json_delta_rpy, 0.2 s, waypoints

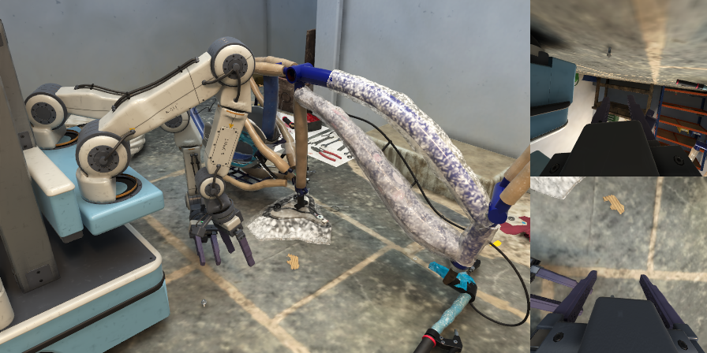R 545 -300 145, 25 -11 -96, -1 -99 11, 80. L 492 -230 111, -41 -88 -25, 91 -35 -23, 32. Camera -9 -1069 889, 57 68 -47, 76 -65 -1

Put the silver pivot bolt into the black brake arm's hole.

{"right": {"position": {"x": 0.0, "y": -0.1, "z": 0.0}}, "left": {"position": {"x": -29.0, "y": -12.4, "z": -20.6}, "rotation": {"roll": -2.5, "pitch": -12.3, "yaw": -16.8}}}
